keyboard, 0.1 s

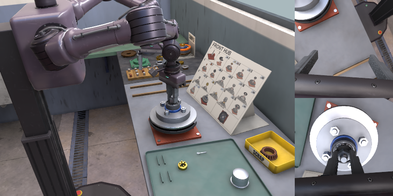R 66 550 931, 0 100 0, -59 0 81, 23. L -14 517 1176, -12 94 -33, -94 0 35, 110. Base. Camera 705, -4 50 86, 100 7 0

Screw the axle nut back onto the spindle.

R> x8
